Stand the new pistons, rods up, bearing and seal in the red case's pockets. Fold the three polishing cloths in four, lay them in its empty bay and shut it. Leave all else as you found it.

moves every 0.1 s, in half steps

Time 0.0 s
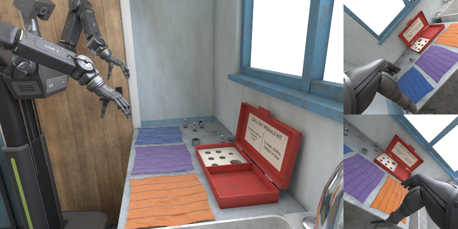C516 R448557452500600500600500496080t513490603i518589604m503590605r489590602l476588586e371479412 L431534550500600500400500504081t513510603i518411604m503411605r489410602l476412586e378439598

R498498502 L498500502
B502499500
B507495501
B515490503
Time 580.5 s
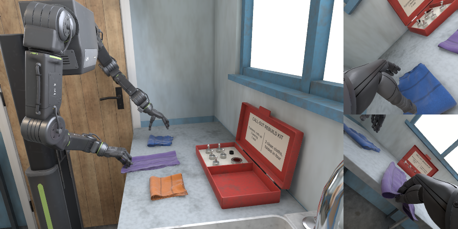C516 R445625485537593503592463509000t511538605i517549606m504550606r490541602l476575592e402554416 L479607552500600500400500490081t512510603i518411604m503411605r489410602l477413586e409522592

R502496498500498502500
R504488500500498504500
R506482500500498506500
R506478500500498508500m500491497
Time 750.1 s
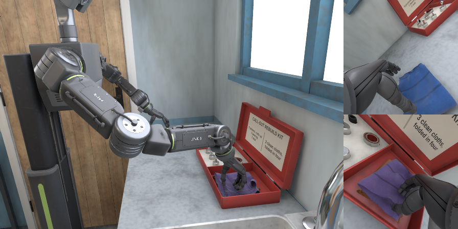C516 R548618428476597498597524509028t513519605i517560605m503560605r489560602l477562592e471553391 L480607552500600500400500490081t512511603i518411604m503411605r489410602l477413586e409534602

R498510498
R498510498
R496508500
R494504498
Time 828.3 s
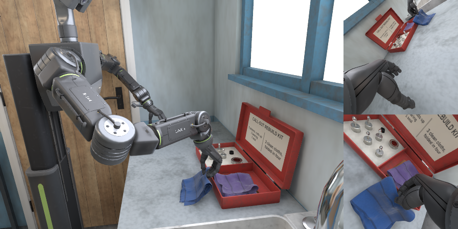C516 R528607431468595494593532519000t514534604i517549604m506545607r490541602l477542592e464551378 L477603552505600497413506549072t513503604i517418605m504418605r490418602l476418589e408519605

R518492499500494498500
R516494499
R516494501500496498500
R518494499500496498500
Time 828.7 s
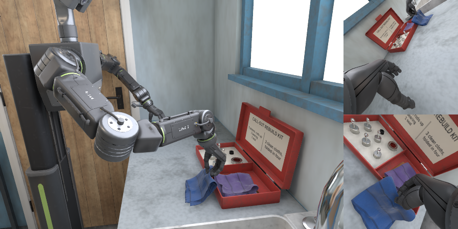C516 R531606431469595493593532521000t514534604i517549604m506545607r490541602l477542592e466549379 L477603552505600497413506549072t513503604i517418605m504418605r490418602l476418589e408519605

R520494499
R522496501500498496500
R522498501
R522498501502498496500
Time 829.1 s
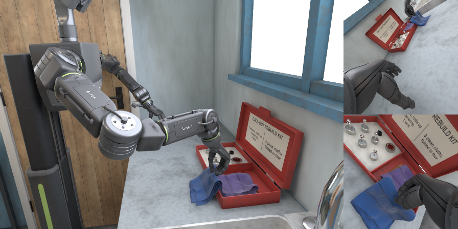C516 R535606431471595492593530522000t514534604i517549604m506545607r490541602l477542592e468549381 L477603552505600497413506549072t513503604i517418605m504418605r490418602l476418589e408519605

R522498501
R524498501502498496500
R524498501
R524498501500500496500
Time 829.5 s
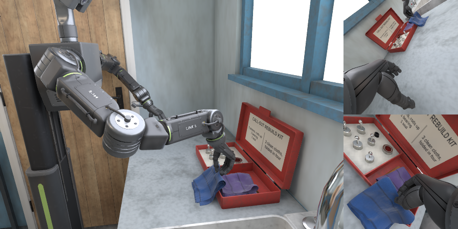C516 R540606431472596493593529523000t514534604i517549604m506545607r490541602l477542592e469549383 L477603552505600497413506549072t513503604i517418605m504418605r490418602l476418589e408519605

R522498501500500496500
R522500501
R522500501502498496500
R522500501
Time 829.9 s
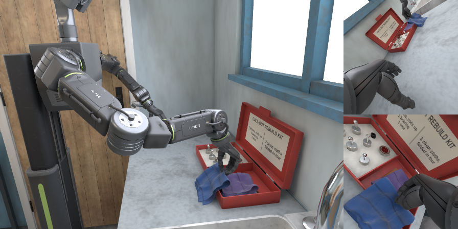C516 R544606431474596493593527524000t514534604i517549604m506545607r490541602l477542592e471549386 L477603552505600497413506549072t513503604i517418605m504418605r490418602l476418589e408519605

R522500501502500496500
R520500503
R520502501500500496500
R520502501500500496500
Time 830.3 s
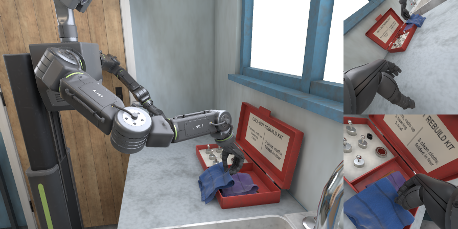C516 R548606432476597493594525524000t514534604i517549604m506545607r490541602l477542592e473549389 L477603552505600497413506549072t513503604i517418605m504418605r490418602l476418589e408519605

R520502501
R520502501502502496500
R520502501502502496500
R520502501
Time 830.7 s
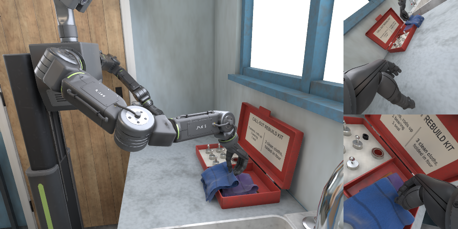C516 R552607432477597494594523523000t514534604i517549604m506545607r490541602l477542592e475549391 L477603552505600497413506549072t513503604i517418605m504418605r490418602l476418589e408519605

R520502501500500496500
R518502501500500496500
R518502501502502494500
R518504501
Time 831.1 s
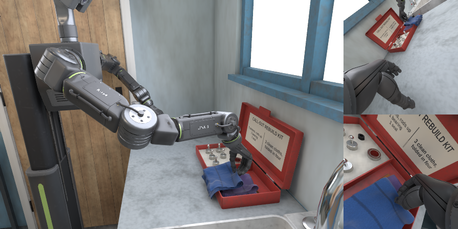C516 R555607433480598495595521523000t514534604i517549604m506545607r490541602l477542592e476549394 L477603552505600497413506549072t513503604i517418605m504418605r490418602l476418589e408519605

R518502499
R516502499500500496500
R512500499
hold
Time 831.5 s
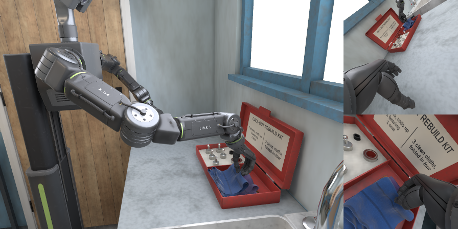C516 R558608433481598495595519523000t514534604i517549604m506545607r490541602l477542592e477548396 L477603552505600497413506549072t513503604i517418605m504418605r490418602l476418589e408519605

hold
hold
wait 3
R502502500
R506504502502500500500
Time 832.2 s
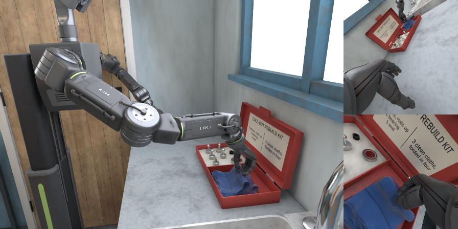C516 R559608433482598495595519523000t514534604i517549604m506545607r490541602l477542592e478548397 L477603552505600497413506549072t513503604i517418605m504418605r490418602l476418589e408519605

R510504503
R512504503
R514504503502500498500
R512504501
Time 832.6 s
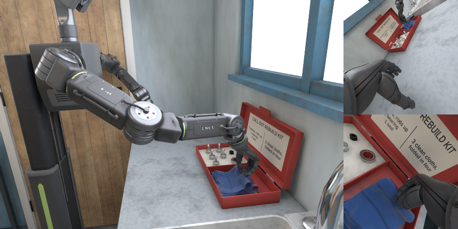C516 R561609433482598496596519523000t514534604i517549604m506545607r490541602l477542592e479548400 L477603552505600497413506549072t513503604i517418605m504418605r490418602l476418589e408519605

R512504501
R512504501
R512506501500500498500
R510506503500500496500
